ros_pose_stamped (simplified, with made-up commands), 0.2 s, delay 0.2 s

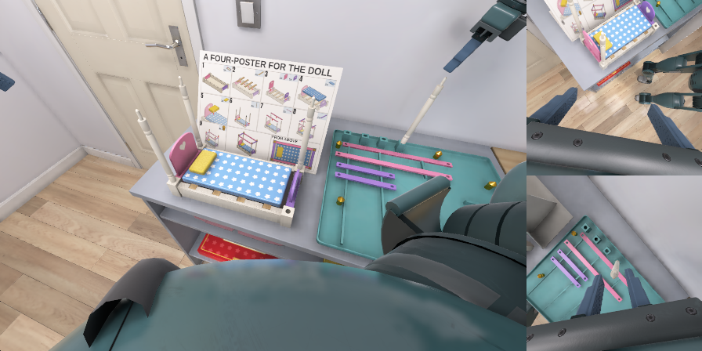R 371 -700 285, 24 7 -97, 27 -96 -1, 34. L 487 179 353, -3 -44 -90, -100 7 0, 110. Base. Head -27 49. Camera 99 -35 494, 58 -29 -76, -45 -89 0
right_pose: {position: {x: 0.3712, y: -0.7004, z: 0.2852}, orientation: {x: -0.983, y: -0.135, z: -0.123, w: 0.020}}
right_gripper: {position: 0.0335}
left_pose: {position: {x: 0.4868, y: 0.1790, z: 0.3530}, orientation: {x: 0.665, y: -0.711, z: 0.157, w: 0.166}}
left_gripper: {position: 0.1100}
base: {forward: 0.0000, left: 0.0000, turn_left: 0.000}
head: {pan: -0.466, tilt: 0.862}

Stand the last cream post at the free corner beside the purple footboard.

right_pose: {position: {x: 0.3717, y: -0.6998, z: 0.2802}, orientation: {x: -0.983, y: -0.135, z: -0.124, w: 0.016}}
left_pose: {position: {x: 0.4867, y: 0.1791, z: 0.3531}, orientation: {x: 0.665, y: -0.711, z: 0.157, w: 0.166}}
head: {pan: -0.464, tilt: 0.862}
